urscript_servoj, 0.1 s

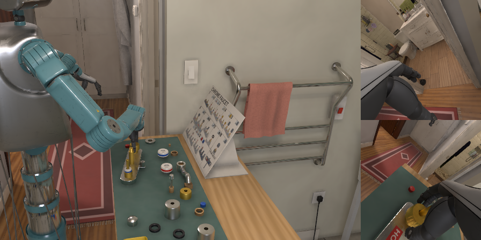R joints 28 39 -53 100 54 -51 -19, 396 -125 61, 0 -1 -100, 48 88 -1, 56, tips 15 12 124, 24 84 125, 6 82 125. L joints 49 79 -80 131 23 -62 83, 371 335 162, 0 0 -100, -98 -20 0, 96, tips 15 12 123, 21 -106 124, 4 -106 125. Torso joints 482. Base. Camera -210 -1383 780, 52 76 -39, 83 -55 2
servoj([0.4833, 0.6728, -0.9330, 1.7459, 0.9478, -0.8930, -0.3319]) # right
rq_move(107) # right
set_thumb([0.015, 0.012, 0.124]) # right
set_index([0.024, 0.084, 0.125]) # right
set_middle([0.006, 0.082, 0.125]) # right
servoj([0.8496, 1.3706, -1.3892, 2.2791, 0.4015, -1.0823, 1.4496]) # left
rq_move(0) # left
set_thumb([0.015, 0.012, 0.123]) # left
set_index([0.021, -0.106, 0.124]) # left
set_middle([0.004, -0.106, 0.125]) # left
set_torso([0.482])
set_base([0.000, 0.000, 0.0000])

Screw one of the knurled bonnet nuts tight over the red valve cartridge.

servoj([0.6556, 0.6334, -1.0330, 1.5403, 1.3836, -1.0248, -0.9802]) # right
rq_move(110) # right
set_thumb([0.015, 0.012, 0.125]) # right
set_index([0.024, 0.082, 0.126]) # right
set_middle([0.006, 0.082, 0.126]) # right
servoj([0.8494, 1.3714, -1.3892, 2.2786, 0.4020, -1.0805, 1.4493]) # left
set_base([0.000, 0.000, -0.0001])
